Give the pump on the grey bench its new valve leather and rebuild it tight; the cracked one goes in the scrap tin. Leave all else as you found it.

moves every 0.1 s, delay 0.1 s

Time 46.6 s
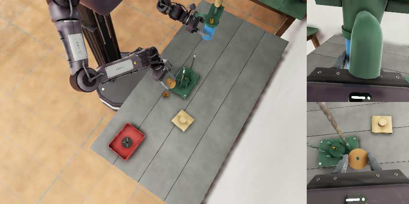C570 R520774379550579466444500417053e430693345 L575754446589524462461500408057e509705540

R524500529
R527502514
R526503498e519503513
R523503488e515499507
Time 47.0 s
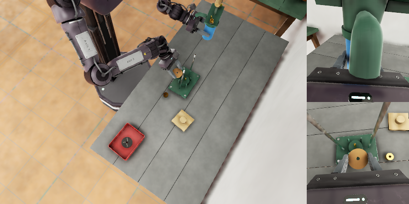C570 R531775392550580466444500417053e439701355 L575754447589524462461500408057e509705540

R520502485e511499505
R515502488e509499504
R507500493
hold
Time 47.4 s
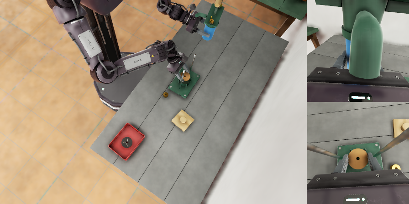C570 R541777387550580466444500417053e444701357 L575754446589524462461500408057e509705540

hold
hold
hold
hold
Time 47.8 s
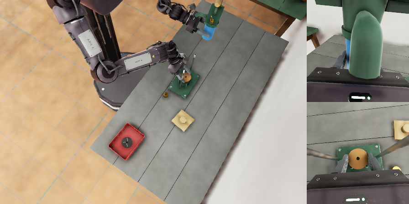C570 R541777387550580467444500417053e445701357 L575754446589524462461500408057e509705540

hold
R498499499
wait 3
R498500500501500499500
R498502500502500499500
R497504500502500499500
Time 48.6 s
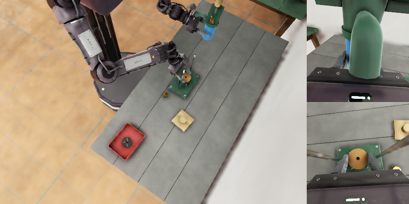C570 R541777387550580467444501417053e444701357 L575754446589524462461500408057e509705540

R497505500
R498508500501500499500
R499510500
R498512501
